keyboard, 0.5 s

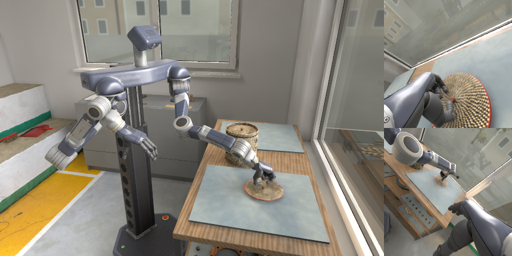R -209 491 890, 3 100 0, 100 -3 3, 96, tips 15 -12 123, 21 106 124, 4 106 125, -13 107 122, -28 104 102. L 326 716 1014, 6 100 2, -96 6 -29, 11, tips 17 -29 106, 17 -65 108, 7 -43 74, -9 -40 66, -21 -39 60. Base. Camera 752, 0 39 92, 100 1 0

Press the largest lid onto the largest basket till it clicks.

L> f19 w1 x9 thumb 0 -3 0 index 1 7 0
